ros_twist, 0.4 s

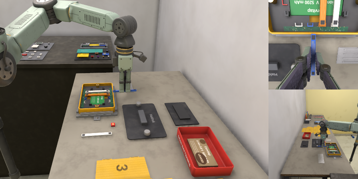R 648 115 65, 1 0 -100, 0 100 0, 8. Base. Camera 566 -630 459, 14 87 -47, 99 -14 3

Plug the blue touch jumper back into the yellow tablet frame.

twist: {linear: {x: -0.223, y: -0.013, z: 0.005}, angular: {x: 0.00, y: 0.00, z: 0.00}}
gripper: {position: 0.000}
cmd_vel: {linear: {x: 0.000, y: 0.000}, angular: {z: 0.000}}
